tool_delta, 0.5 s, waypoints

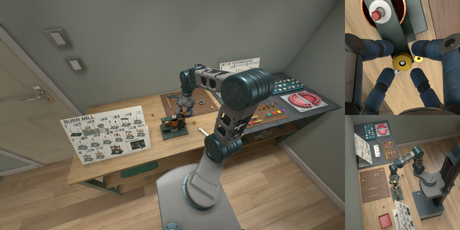R 79 565 494, 0 100 0, 76 0 65, 42, tips 0 -30 157, 30 0 157, 0 30 157, -30 0 158. Base. Head -15 50. Camera 1562, 0 76 64, 100 0 0

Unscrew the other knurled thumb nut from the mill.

R500500500500500638500t500500500i500500500m500500500r500500500 B500500500
